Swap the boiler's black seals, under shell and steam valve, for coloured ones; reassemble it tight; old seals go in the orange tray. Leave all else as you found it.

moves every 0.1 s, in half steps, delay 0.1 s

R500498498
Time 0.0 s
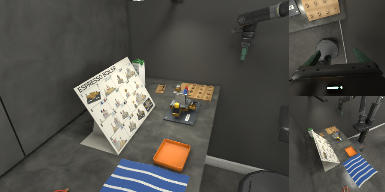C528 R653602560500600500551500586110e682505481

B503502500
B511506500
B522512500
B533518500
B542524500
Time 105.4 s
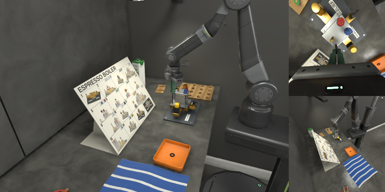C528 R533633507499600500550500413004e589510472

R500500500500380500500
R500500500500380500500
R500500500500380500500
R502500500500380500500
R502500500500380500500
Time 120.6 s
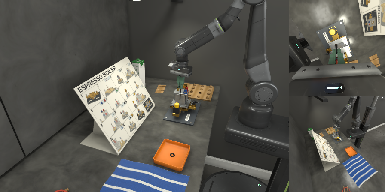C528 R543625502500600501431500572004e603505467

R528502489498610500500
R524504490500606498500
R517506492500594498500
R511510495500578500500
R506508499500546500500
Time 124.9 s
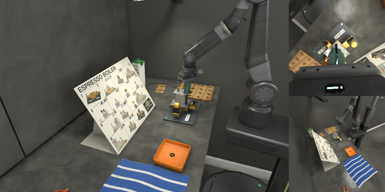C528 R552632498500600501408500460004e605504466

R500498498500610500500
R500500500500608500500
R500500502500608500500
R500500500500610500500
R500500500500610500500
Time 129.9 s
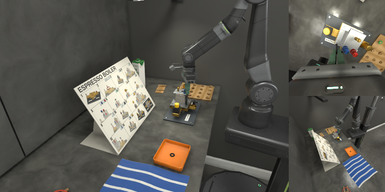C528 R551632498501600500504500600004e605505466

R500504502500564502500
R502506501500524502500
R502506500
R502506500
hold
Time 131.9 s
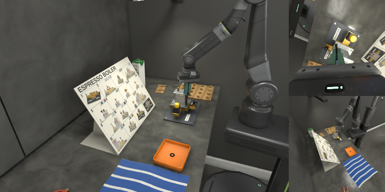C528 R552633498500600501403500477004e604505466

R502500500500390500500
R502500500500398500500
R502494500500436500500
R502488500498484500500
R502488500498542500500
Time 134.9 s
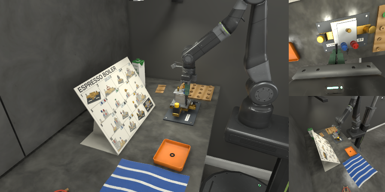C528 R551633498500600500540501592004e604505467

R502500500501392498500
R501500498502390500500
R501500498500390500500
R502500500500390500500
R502500500500390500500
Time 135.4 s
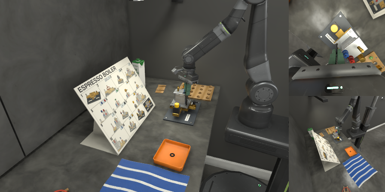C528 R552633498500600500444500583004e604505466

R502500500500390500500
R502500500500390500500
R502500500500392500500
R502500500500392500500
R502500500500390500500
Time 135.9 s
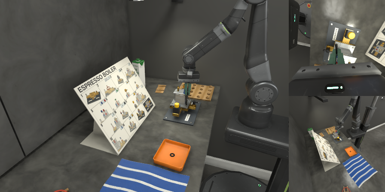C528 R552633498500600500400500497004e604505466

R502500500500390500500
R502500500500390500500
R502500500500398500500
R502494500500436500500
R502488500500484500500
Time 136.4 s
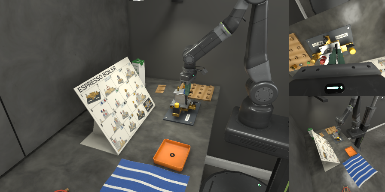C528 R552633498499600501448500415004e604505466

R502488500500540500500
R500494500500584500500
R500498500500606500500
R500498498500610500500
R500498498500610500500
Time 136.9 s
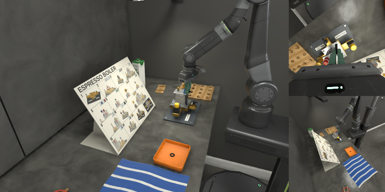C528 R552631498500600501418500443004e606504466

R500500500500608500500
R500500500500608500500
R500500500500610500500
R500500500500610500500
R500500500500610500500
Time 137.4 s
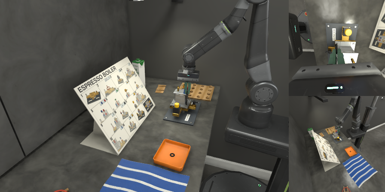C528 R552631498501600501408500539004e605504466

R500498500500610500500
R500498502500608500500
R502500501500608500500
R502500500500610500500
R502500500500610500500
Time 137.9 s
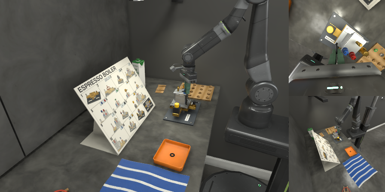C528 R551631498501600500483500599004e605505466

R500502500500602500500
R502504501500564500500
R502506500500524500500
R502508500
R500506500
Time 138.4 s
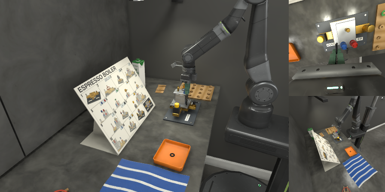C528 R551632498501600500550500586004e604505467

R502504500500500500500
hold
hold
hold
R502500500500456500500
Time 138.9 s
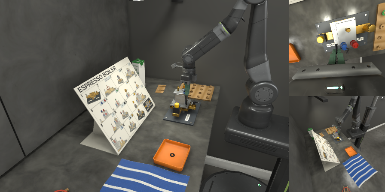C528 R551633498500600500551500586004e604505467

R502500500500410500500
R502500500500392500500
R500500500500390500500
R502500500500390500500
R502500500500390500500
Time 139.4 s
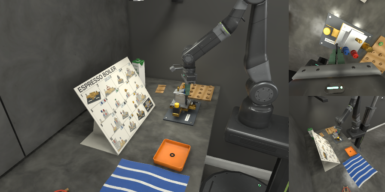C528 R551633498500600500481500598004e604505467

R501500498502390500500
R501500498502390500500
R502500500500392500500
R502500500500392500500
R502500500500390500500
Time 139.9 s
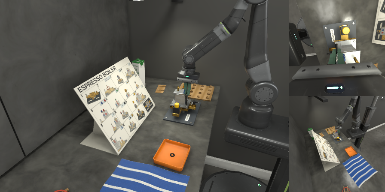C528 R552633498500600501407500536004e604505466

R502500500500390500500
R502500500500390500500
R502500500500390500500
R502500500500390500500
R502500500500398500500
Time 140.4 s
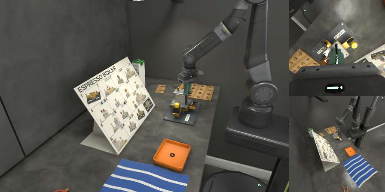C528 R552633498500600501420500440004e604505466

R502494500500436500500
R502488500500484500500
R500488500498540500500
R500494500498586500500
R500498500500606498500
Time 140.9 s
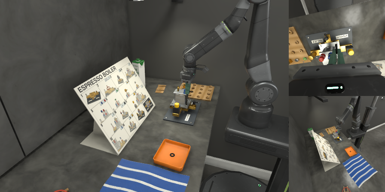C528 R552631498499600501446500416004e606504466

R500498500500608498500
R500500498500608500500
R500500500500610500500
R500500500500610500500
R500498500500610500500
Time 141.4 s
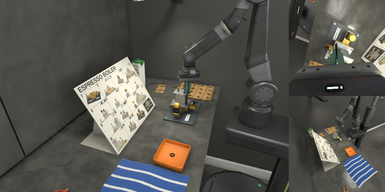C528 R552631498500600500400500499004e605504466

R500500500500610500500
R500500500500610500500
R500500500500610500500
R502498500500608500500
R502498500500608500500
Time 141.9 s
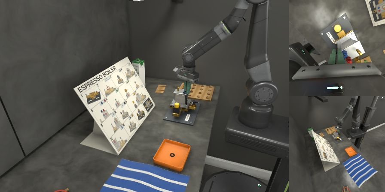C528 R551631498500600500447500585004e605504466

R502500501500610500500
R500500502500610500500
R500502502498602500500
R502504500498564500500
R502506500500524500500
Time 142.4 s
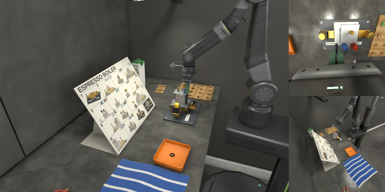C528 R551631498500600500541500591004e605505466

R502506500
R500506500
R502504500500500500500
hold
hold
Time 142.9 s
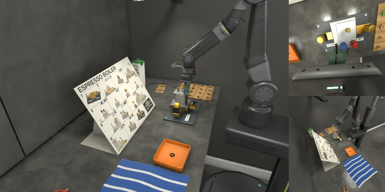C528 R551633498500600499551500586004e604505467

R502500500500456500500
R500500500500410498500
R502500500500392498500
R502500500500392500500
R501500498500390502500
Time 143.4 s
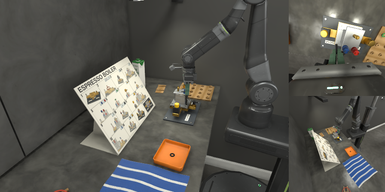C528 R551633498501600499501501600004e603505467

R501500498502390500500
R502500500502390500500
R502500500500390500500
R502500500500390500500
R502500500500392500500
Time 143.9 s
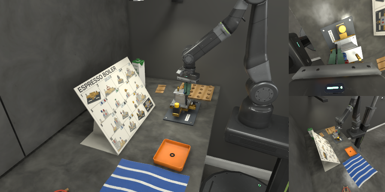C528 R552633498500600500416500554004e604505466

R502500500500392500500
R502500500500390500500
R502500500500390500500
R502500500500390500500
R502500500500390500500
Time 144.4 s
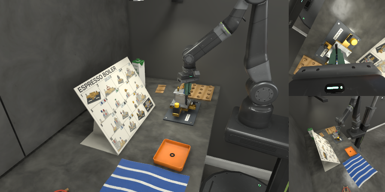C528 R552633498500600501409500458004e604505466

R502500500500398500500
R502494500500436500500
R502488500500484500500
R502488500500544500500
R500494500498592500500
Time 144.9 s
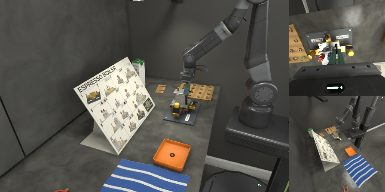C528 R552632498499600501455500411004e606504466

R500498500500614500500
R500498500500618500500
R500498498500618500500
R500500500500618500500
R500500500500618500500
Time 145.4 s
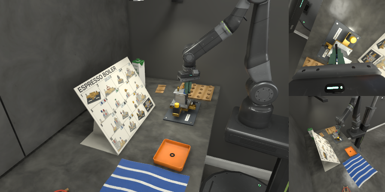C528 R552631498500600501401500487004e606504466

R500500500500618500500
R500500500500618500500
R500502500500610500500
R500504500500570500500
R500506500500528500500
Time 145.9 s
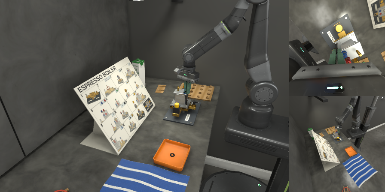C528 R551631498501600500440500580004e605504466

R502508500
R502506500
hold
hold
R502500500500452500500
